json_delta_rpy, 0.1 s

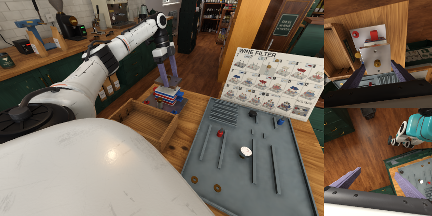R 361 -420 419, 0 0 -100, 0 100 0, 128. L 517 536 158, 12 -26 -96, 91 42 0, 94. Base. Head 54 41. Camera 120 69 505, 44 61 -66, 81 -59 0

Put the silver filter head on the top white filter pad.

{"left": {"position": {"x": 0.3, "y": 0.0, "z": -3.2}, "grip": 0.65}}
